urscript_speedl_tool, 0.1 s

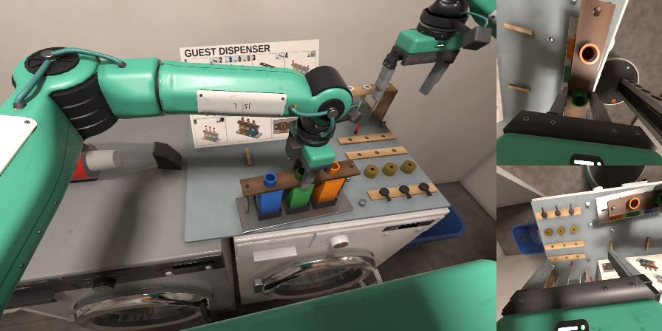R 342 285 461, 0 100 -1, -98 0 -20, 110. L 121 420 330, 0 100 0, 22 0 -97, 43. Base. Camera 566, 0 76 65, 100 0 0

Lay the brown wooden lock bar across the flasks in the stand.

speedl(in_tool([-0.002, 0.001, -0.028, 0.00, 0.00, 0.00]), a=5) # right
rq_move(93) # right
speedl(in_tool([0.000, 0.000, 0.000, 0.00, 0.00, 0.00]), a=5) # left
rq_move(123) # left
set_base([0.000, 0.000, 0.00])
